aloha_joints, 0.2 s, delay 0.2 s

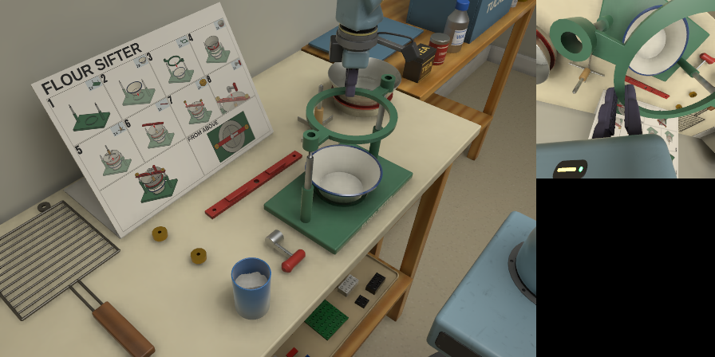R joints 2 16 8 109 -20 65 -49, 495 34 1024, -1 1 -100, -62 79 1, 12. Torso joints 478. Camera 101 701 1509, 49 -55 -68, -75 -66 0
[0.042, 0.283, 0.142, 1.895, -0.346, 1.141, -0.860, 0.17, 0.478]

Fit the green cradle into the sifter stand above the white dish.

[0.044, 0.316, 0.145, 1.934, -0.317, 1.059, -0.848, 0.01, 0.478]
